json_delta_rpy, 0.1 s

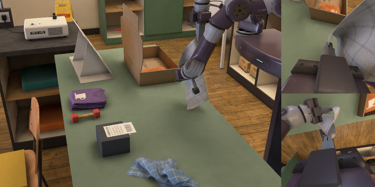R 364 -82 335, -1 0 -100, 1 -100 0, 2. L 442 -105 135, -1 -79 -61, -100 -1 2, 2. Base. Camera 974 1241 815, -22 -86 -47, -97 25 -1

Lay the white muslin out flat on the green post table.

{"right": {"position": {"x": -0.1, "y": -0.3, "z": 0.1}, "rotation": {"roll": -0.1, "pitch": -0.2, "yaw": 0.8}, "grip": 0.04}, "left": {"position": {"x": -0.2, "y": 1.8, "z": 0.6}, "rotation": {"roll": 0.2, "pitch": -0.1, "yaw": 0.0}, "grip": 0.00}}
